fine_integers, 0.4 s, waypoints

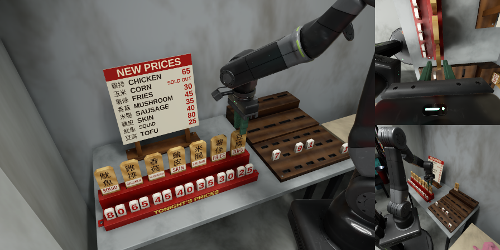R 357 267 167, 0 0 -100, 93 36 0, 28. Base. Camera -294 399 685, 79 5 -61, 3 -100 -5
35672,26686,16743,-17777,-25883,8,2816,0,0,0

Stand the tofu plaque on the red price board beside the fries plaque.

31732,23167,23511,-17774,-25879,26,5565,-19,1,-1
